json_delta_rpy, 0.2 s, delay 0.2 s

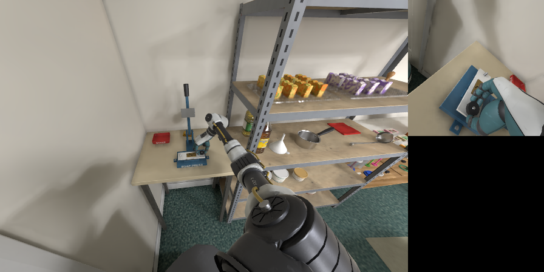R 495 -469 57, -1 0 -100, 54 84 0, 25, tips 15 26 124, 24 67 125, 5 65 125, -10 43 56, -22 42 51. Base. Head -44 38. Camera 61 -65 658, 56 -54 -63, -69 -72 1

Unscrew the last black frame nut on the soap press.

{"arm": {"position": {"x": -0.6, "y": 0.8, "z": 0.5}, "rotation": {"roll": -0.1, "pitch": 0.1, "yaw": -18.3}, "grip": 0.36, "thumb": {"thumb_x": -1.0, "thumb_y": 0.6, "thumb_z": 0.0}, "middle": {"middle_x": 1.0, "middle_y": 0.5, "middle_z": 0.2}, "ring": {"ring_x": 0.0, "ring_y": -0.2, "ring_z": 1.3}, "little": {"little_x": 0.0, "little_y": -0.3, "little_z": 2.1}}}
